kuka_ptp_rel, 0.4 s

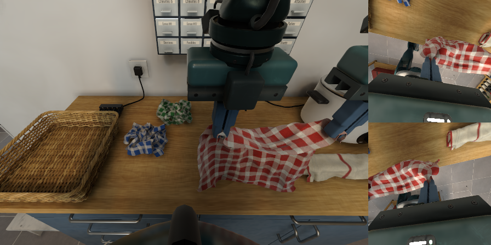R joints 140 66 -102 128 -55 102 -116, 293 -248 1183, 5 0 -100, 0 -100 0, 2. L joints 128 6 -89 101 -55 88 -84, 294 -59 1181, 5 0 -100, 1 -100 0, 2. Torso joints 424. Base. Head 0 42. Camera 113 0 1359, 74 0 -67, 0 -100 0

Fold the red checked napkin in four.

R: PTP_REL {A1 -2.97, A2 0.55, A3 -1.03, A4 2.13, A5 -1.94, A6 -2.07, A7 0.62}
R: GRIP(0.0)
L: PTP_REL {A1 -2.51, A2 0.57, A3 -1.42, A4 2.42, A5 -1.30, A6 -2.18, A7 0.82}
L: GRIP(0.0)
